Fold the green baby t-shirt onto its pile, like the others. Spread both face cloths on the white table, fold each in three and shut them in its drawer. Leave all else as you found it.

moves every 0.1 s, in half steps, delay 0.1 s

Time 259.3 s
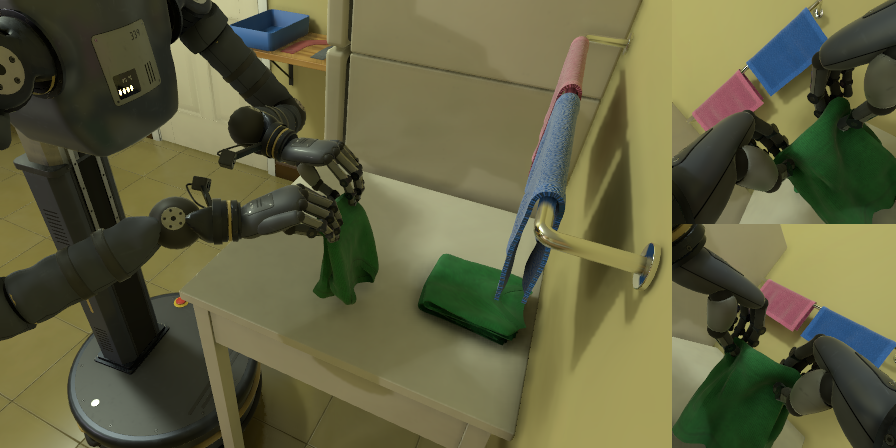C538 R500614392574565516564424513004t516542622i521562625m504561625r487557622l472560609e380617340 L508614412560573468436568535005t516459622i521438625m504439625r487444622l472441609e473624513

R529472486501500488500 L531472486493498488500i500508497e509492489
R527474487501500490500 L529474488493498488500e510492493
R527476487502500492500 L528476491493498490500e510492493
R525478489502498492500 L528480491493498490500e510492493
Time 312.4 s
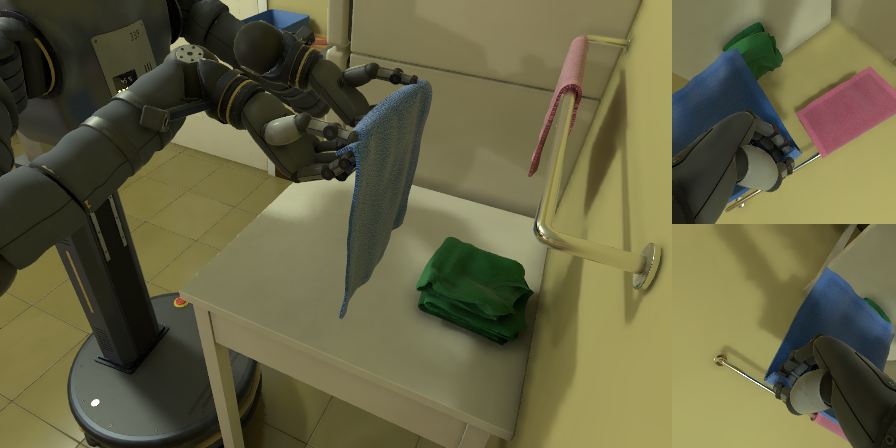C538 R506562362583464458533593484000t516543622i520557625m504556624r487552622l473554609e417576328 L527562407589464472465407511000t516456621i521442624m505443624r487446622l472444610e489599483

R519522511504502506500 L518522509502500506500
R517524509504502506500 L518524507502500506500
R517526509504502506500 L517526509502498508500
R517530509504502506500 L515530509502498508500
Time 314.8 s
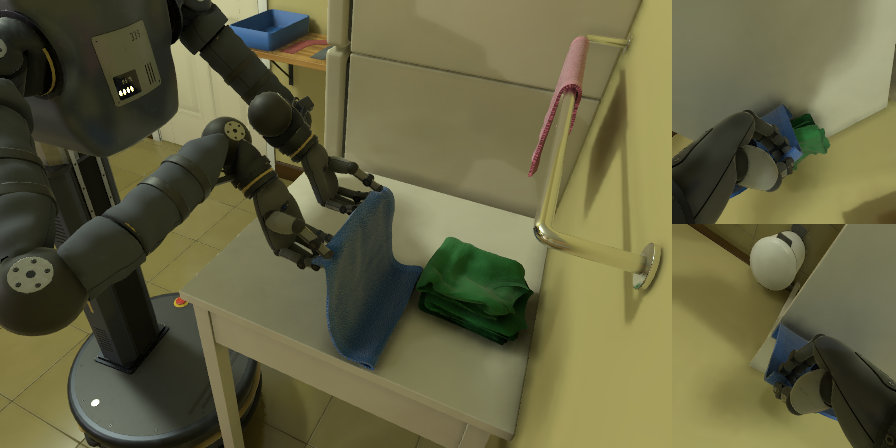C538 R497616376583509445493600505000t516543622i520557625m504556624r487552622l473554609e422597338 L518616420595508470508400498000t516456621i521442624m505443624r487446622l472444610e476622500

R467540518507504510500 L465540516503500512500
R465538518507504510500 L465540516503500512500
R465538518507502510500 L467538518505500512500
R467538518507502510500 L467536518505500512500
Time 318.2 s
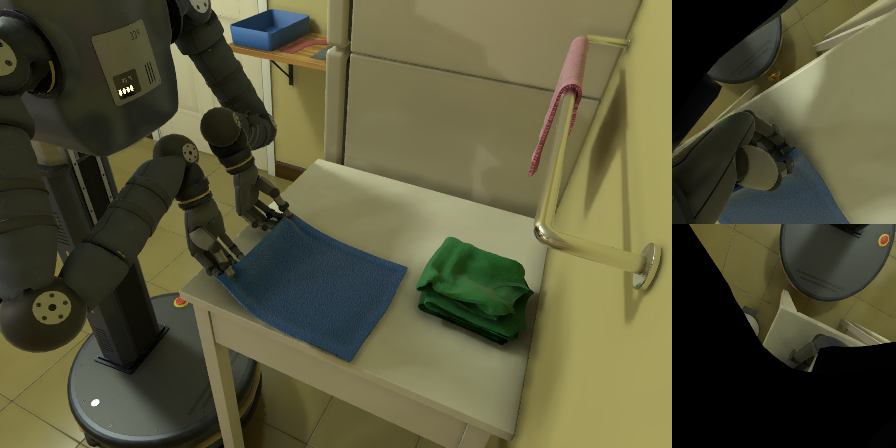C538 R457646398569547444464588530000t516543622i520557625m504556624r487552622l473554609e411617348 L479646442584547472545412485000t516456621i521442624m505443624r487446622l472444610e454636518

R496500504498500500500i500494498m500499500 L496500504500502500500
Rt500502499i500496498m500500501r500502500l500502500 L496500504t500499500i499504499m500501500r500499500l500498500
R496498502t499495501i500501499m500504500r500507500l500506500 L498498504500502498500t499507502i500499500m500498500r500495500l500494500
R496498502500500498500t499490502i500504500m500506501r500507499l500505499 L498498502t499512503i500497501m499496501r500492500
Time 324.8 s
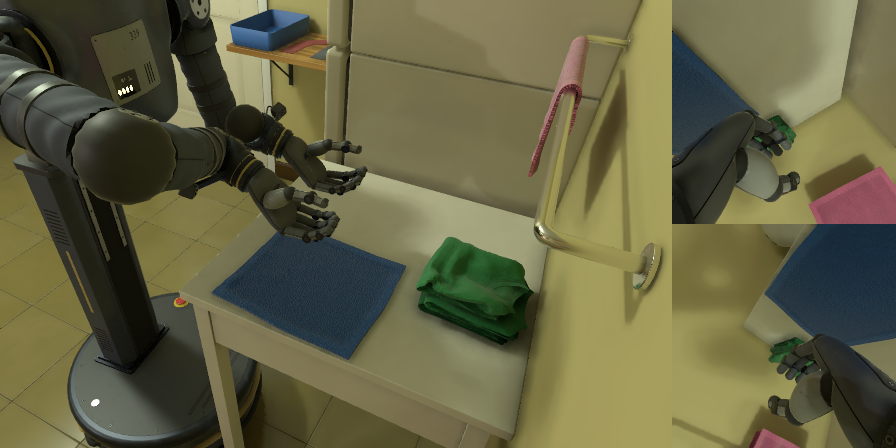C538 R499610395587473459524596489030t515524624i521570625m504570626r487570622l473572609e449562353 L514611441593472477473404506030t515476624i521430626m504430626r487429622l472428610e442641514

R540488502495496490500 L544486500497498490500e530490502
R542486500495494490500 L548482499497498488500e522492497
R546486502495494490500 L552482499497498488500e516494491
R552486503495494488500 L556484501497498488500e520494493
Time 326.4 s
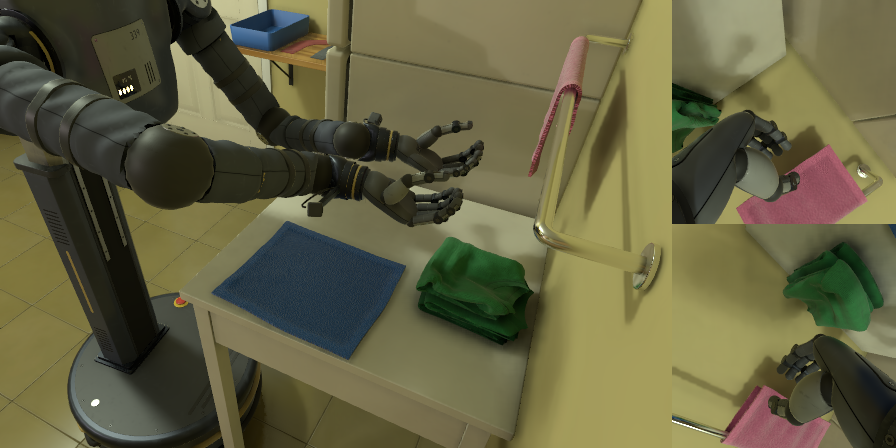C538 R547600399577442475556581482030t515524624i521570625m504570626r487570622l473572609e455572364 L567599444580441485442419510030t515476624i521430626m504430626r487429622l472428610e467629510

R549494509498498494500 L552496507498502494500
R544496508500498496500 L548496507500502494500
R538498508500498496500 L544498508500500496500
R534498508498498496500 L538498506500500496500
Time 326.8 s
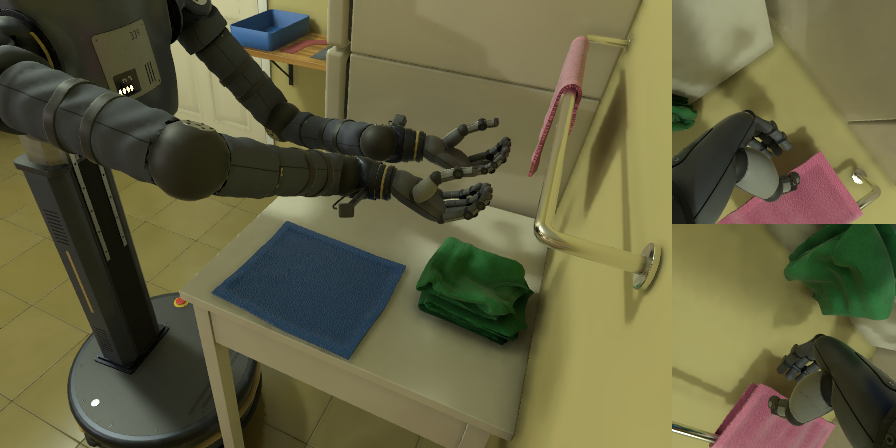C538 R559598402575438477560578482030t515524624i521570625m504570626r487570622l473572609e458575374 L580598446576437485438423512030t515476624i521430626m504430626r487429622l472428610e473624507

R528498507498498496500 L530500504
L516498503
R502500500
hold
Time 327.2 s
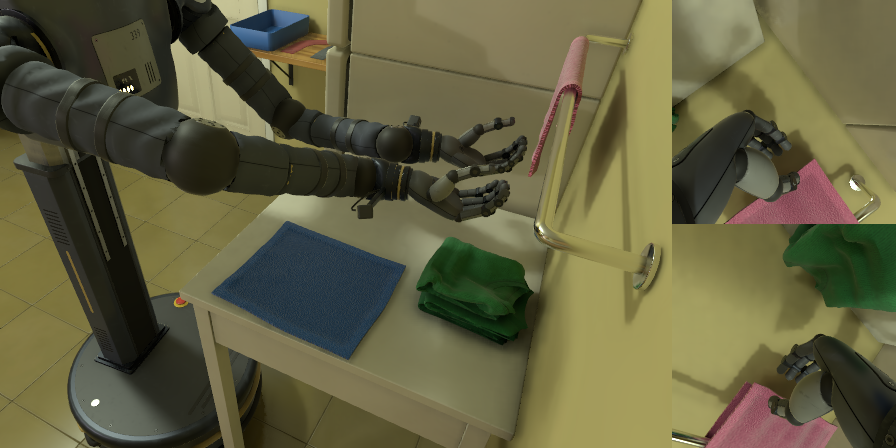C538 R564598403573435478562576482030t515524624i521570625m504570626r487570622l473572609e459576377 L585598447575436486437423512030t515476624i521430626m504430626r487429622l472428610e475623506

hold
hold
R508498500 L508498500500500498500
R516494497500500498500 L516494499
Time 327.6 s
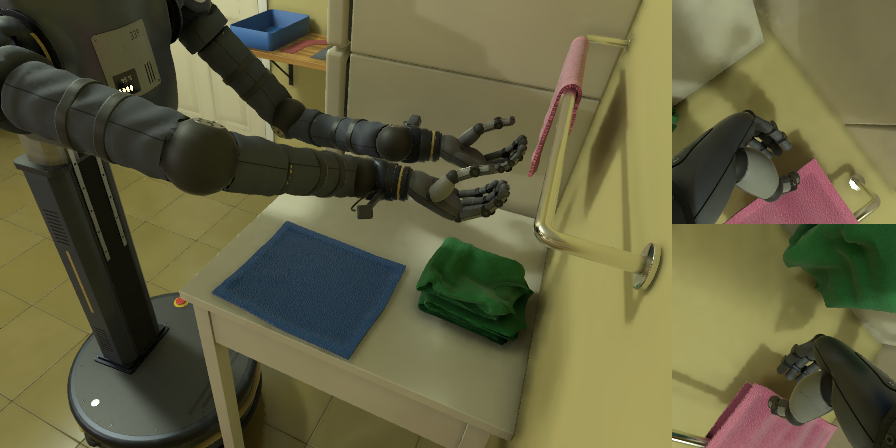C538 R564598403573436478562577482030t515524624i521570625m504570626r487570622l473572609e459576377 L585597447575436485437423512030t515476624i521430626m504430626r487429622l472428610e475622505

R520490497500500496500 L520490499498500496500
R522488497500502496500 L522490497498500496500
R524486497500502496500e501516516 L522486497500500496500
R522482495498502496500e499522512 L520482497500502494500
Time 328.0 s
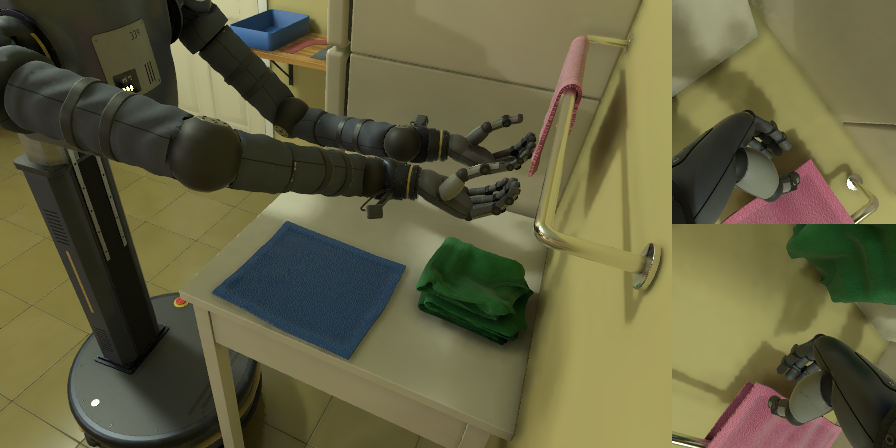C538 R568596402572434478563575481030t515524624i521570625m504570626r487570622l473572609e460576380 L589596447574434486435425512030t515476624i521430626m504430626r487429622l472428610e477620503

R520480495498500496500e499514510 L518480497
R516480495500500496500e501506510 L516478495500500496500
R512478495500500496500e502502506 L514478497498500496500
R512478495498500496500e500502504 L512476497498500496500
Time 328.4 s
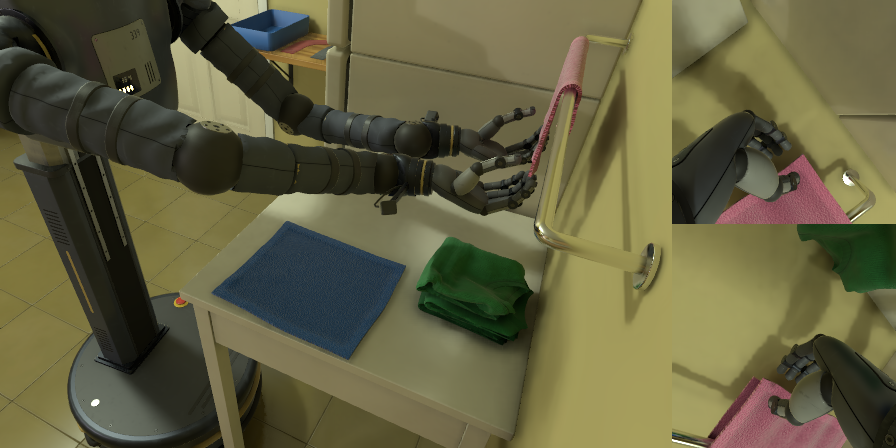C538 R572592401569432478566573480030t515524624i521570625m504570626r487570622l473572609e460580383 L593591446571431486432428513030t515476624i521430626m504430626r487429622l472428610e480617501

R510478495e500502502 L508478498
R506482498500500498500e498504500 L504482498500500498500
L502490500
hold
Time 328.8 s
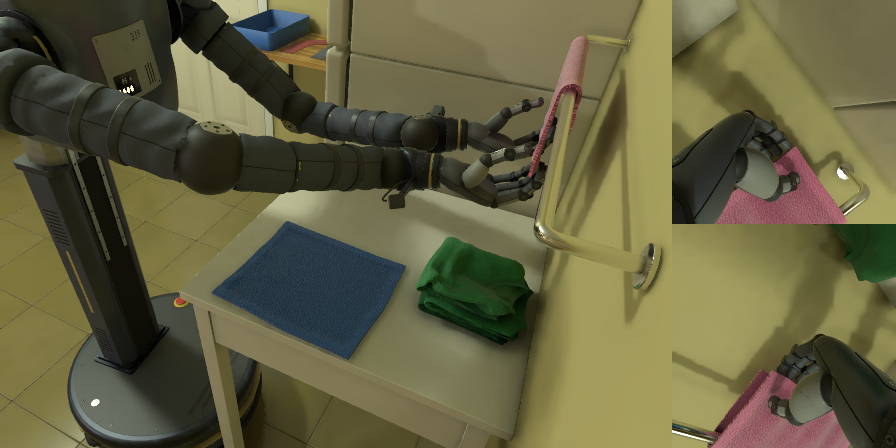C538 R575587400568430478567571479030t515524624i521570625m504570626r487570622l473572609e460580383 L595586445569429487431429514030t515476624i521430626m504430626r487429622l472428610e482615499

hold
Rt500501500m500499500r500498500l500498500 Lt500499500i500502500m500501500r500502500l500502500
R498498500t501505499i500498499m500498499 Lt501494499i500504499m500502499
Rt500504500i500497500m500496500r500497500l500497500 Lt500496500i500504500m500504500r500504500l500503500
R500498500i500499500m500499500r500497500l499497500e498510500 Li500502500m500501500l501503500
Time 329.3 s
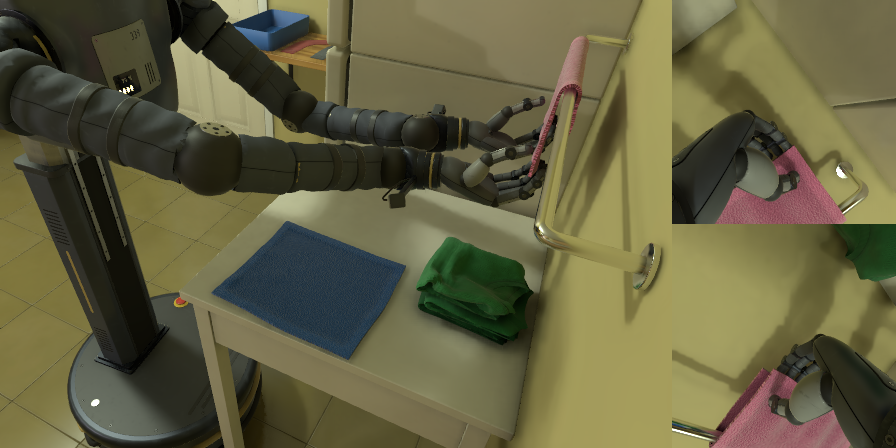C538 R574587400568430478567571479025t515528624i521568625m504568625r487568622l473570609e460580383 L595586445569429487431429514024t515472624i521434625m504432625r487431622l472430610e482615499

Rt500506499i500497500m500499500e496514500 Lt500494498i500504499m500502499
R500500500t500501500i500500501m500499500 L500498500t500499500i500502500m500501500
Rt501505499i500497500m500497500 Lt500501500i500499500
Rt500497501i500499500m500499500 Lt500503501i500498500
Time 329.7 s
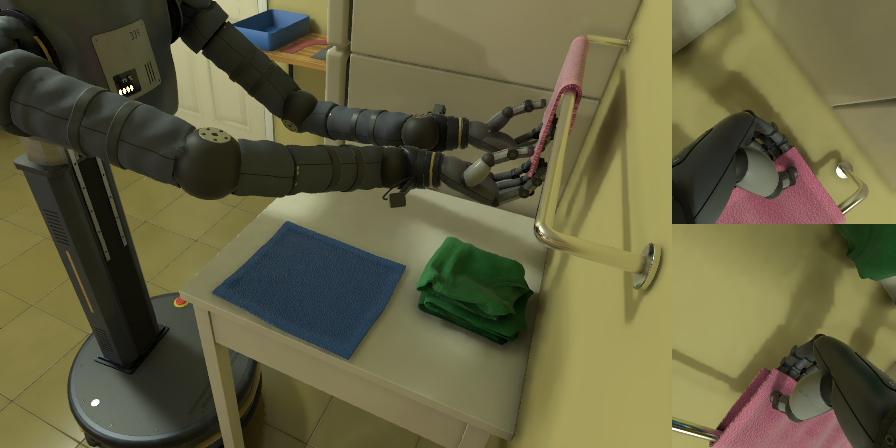C538 R575587400568430478567571479020t515531624i521567626m504566625r487566622l472568609e460582383 L595586445569429487431429514020t515470624i521436625m504434625r487433622l473432610e482615499

Rt500500501i500497500m500497500r500498500l500497500 Lt500500501i500501500m500503500r500503500l500502500
Rt500501500i500498500m500499500r500494500l500493500 Lt500497500i500503500m500501500
Rt500501500m500498500r500498500l500498500e496510498 Lt500498500i500502500m500502500
Lt500495499i500501500m500502500
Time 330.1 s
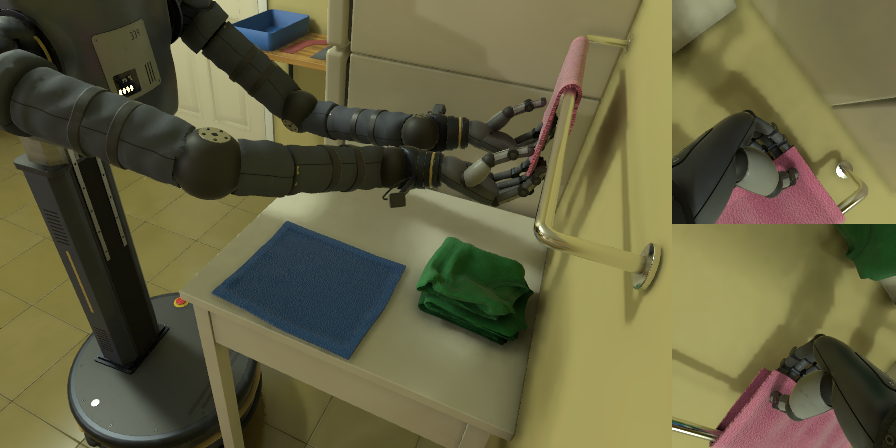C538 R575587400568430478567571480017t515531624i521564625m504564625r487562622l472563609e459583383 L595586446569429487431429514018t515469624i521437625m504436625r487436622l473434610e482615499

Rt500499500 Lt500501500m500501500
Lt500501500
R500498500t500502500i500499500r500495500l500494500 Lt500501500m500501500r500502500l500502500
Rt500507498i500496499m500498499 L498498500t501494498i500503499m500502499r500506500l500506500
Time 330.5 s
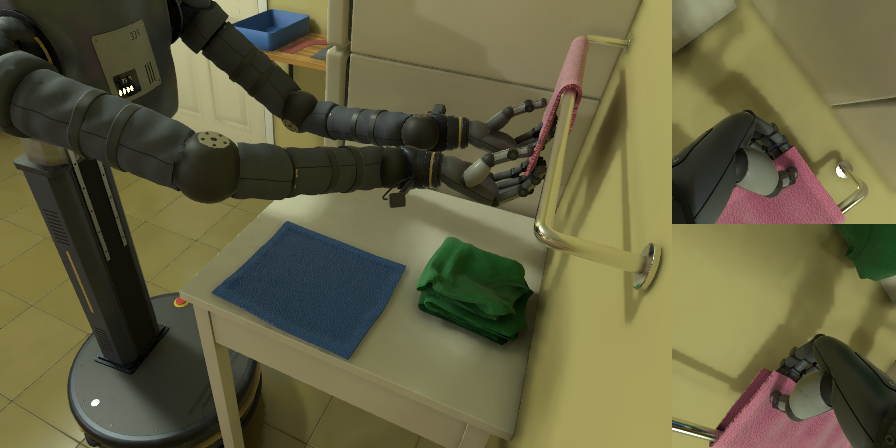C538 R575587400568430478567571479017t515531624i521563625m504563625r487563622l472565609e459583383 L595586446569429487431429514017t515469624i521437625m504437625r487437622l473434610e482615499

R500498500t500502500i500499500m500499500r500495500 Lt500499500i500501500m500501500r500505500
Rt500506498i500496499m500498499r500497500 Lt500495499i500503499m500501499r500504500
Rt500499500i500501500m500501500 Lt500492498i500504499m500502499
Rt500505499i500497499m500499500 Lt501489497i500506499m500503499l500501500
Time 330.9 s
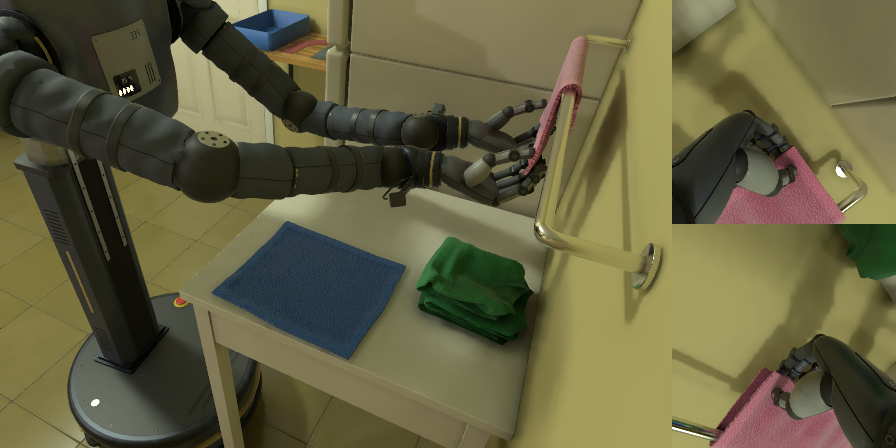C538 R575586400568430478567571479009t515536623i521560625m504561625r487557622l472560609e459583383 L595586446569429487431429514009t515464623i521440624m504439624r487442622l473440610e482615500

Rt500496502i500502501m500501501 Li500504499r500501500
Rt500501500i500499500m500499500 Lt501495498i500503499m500502500l500502500
Rt501506498i500496499m500497499r500499500l500499500 Lt501495499i499504499m500502500r500502500
Rt501512496i500492498m500496499l500498500 Lm500502500
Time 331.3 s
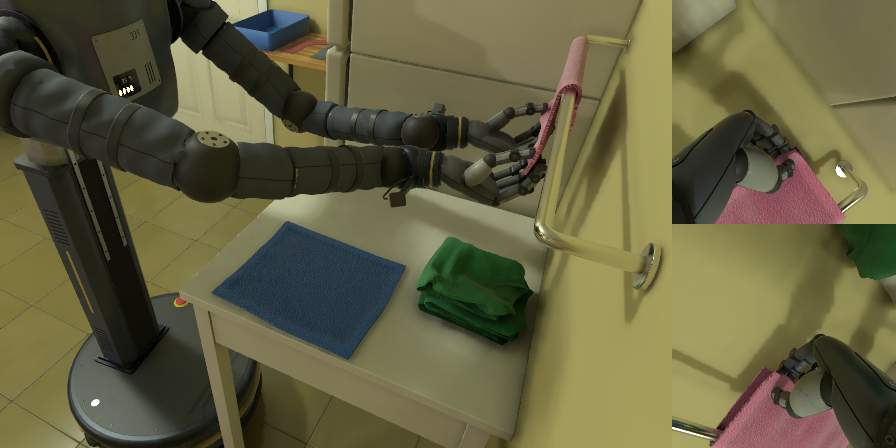C538 R575586400568430478567571479008t516537623i521559625m504561625r487557622l472559609e459583383 L595586446569429487431429514002t516459622i521442624m504441624r487443622l473442610e482615500

Lm500502500l500501500
R498498500r500499500 Lt501494498i500505499m500503500r500502500l500502500
Rt500507498m500498500r500499500l500499500 L500498500m500503499
Lt501493497i500506498r500502500l500502500
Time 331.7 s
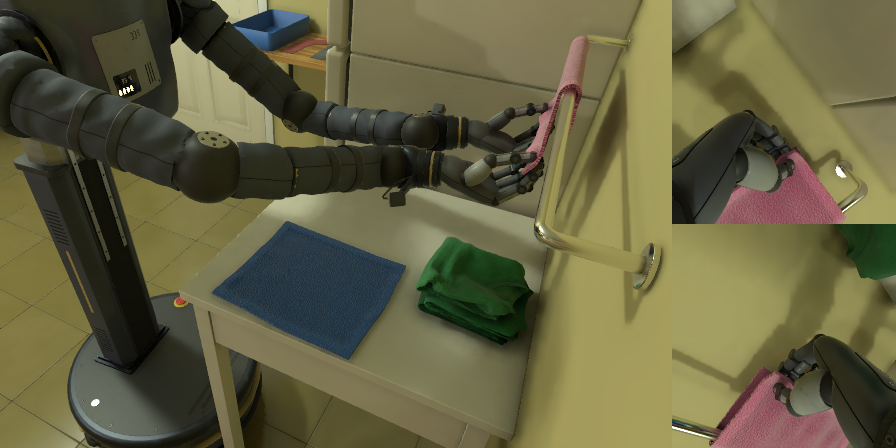C538 R574586400568430478567571479001t516542622i521557624m504558624r487556622l472558609e459583383 L595586445569429487431429514001t516459622i521443625m504443625r487445622l472443610e482615500

R500498500i499495499r500499500l500499500 Lm500503499
Rt500507497i499494498m500498499r500498500l500498500
hold
R500500500
Ri500494498
Rt501508498
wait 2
R494492502500500502500i500493498r500499500l500499500 L494492502500498502500
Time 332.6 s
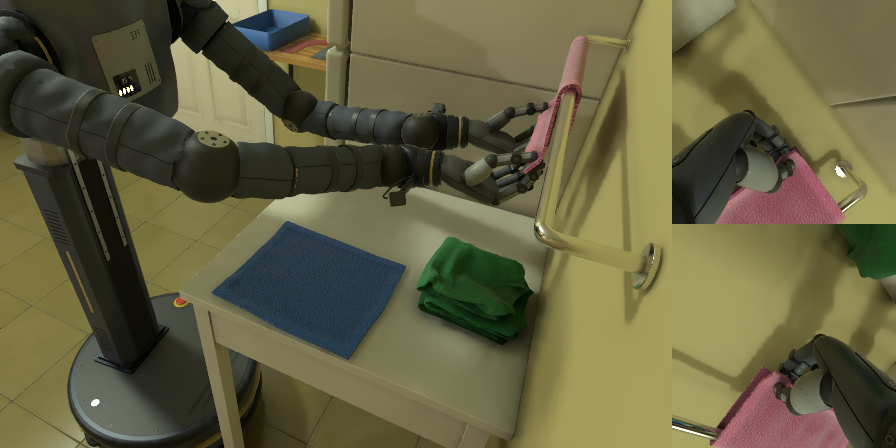C538 R575586400568430478567571479000t516543622i521557625m504556624r487554622l472555609e459583383 L595586446569429487431429514001t516459622i521443625m504444624r487447622l472445610e482615500

R488484505500498504500m500498500 L490484505500496504500
R484478505500498504500 L486478505502496504500t501492498
R482474507500500504500t501508497i499492498r500499500 L484476505502496504500
R482472507502500506500l500499500 L484474505500494506500
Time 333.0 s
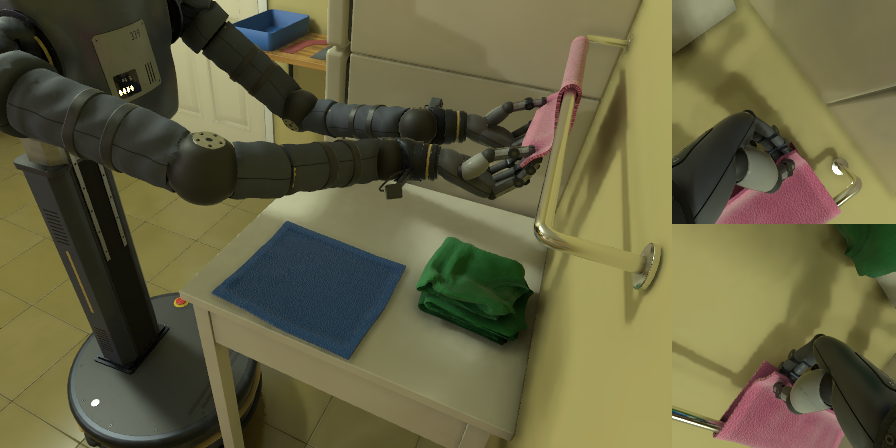C538 R573583401570431479566573480000t516543623i522557625m504556624r487553622l472555609e459581379 L594583446571431488432428512001t516459622i521443625m504444624r487447622l472445610e482615501

R482468509502498508500m500498499r500499500 L484470505500494508500i500507498r500501500l500501500
R482466507502498508500t501510496i499492497r500499500 L484466505503494510500t501492497
R482464507503498510500 L484464505503494510500
R484462507503500510500 L486462505501494510500m501503499
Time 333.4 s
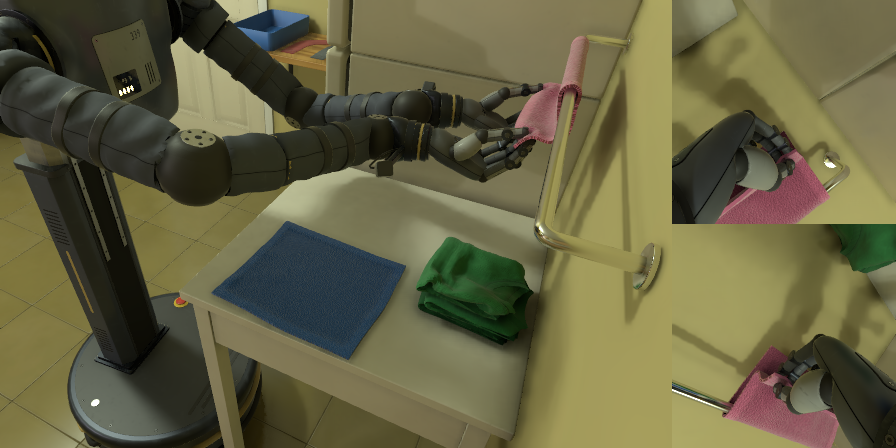C538 R569577403574436479562577482000t516542623i521557626m504555624r487552622l472554609e458578374 L590577448576436490436424508000t516458622i521442625m504443625r487447622l472445610e484614503

R486462505503500510500 L486462505501494512500r500501500
R488462505503498512500 L488464503501496512500
R488466505503498512500 L488464503501496512500
R490466503502500508500 L490466503501496510500
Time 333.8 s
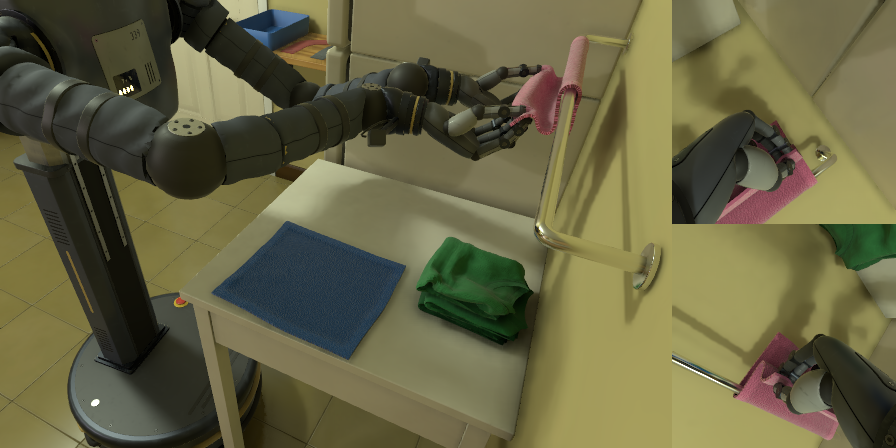C538 R566568404580444478554583485000t516542623i521557625m504555624r487552622l472554609e457570369 L587568449582443492444418505000t516458622i521442625m505443625r487448622l472446610e487609502

R492470502502500508500 L492468502500496508500
R494474502502500508500 L494474502500496508500e507488486
R494480502502500506500 L494478502500498506500e505492486
R496488502 L496488500500498504500e502494494
